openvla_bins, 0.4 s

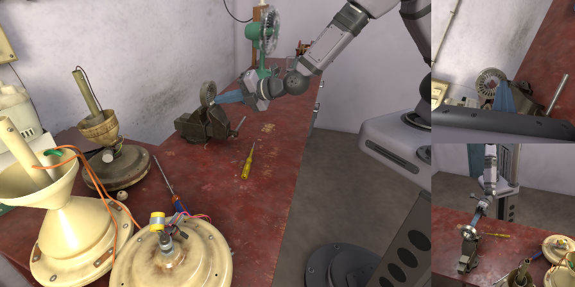R 10 -154 808, -78 6 62, 50 65 57, 0. Camera 468, -6 -84 -54

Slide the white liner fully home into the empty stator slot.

127 123 123 141 104 145 0
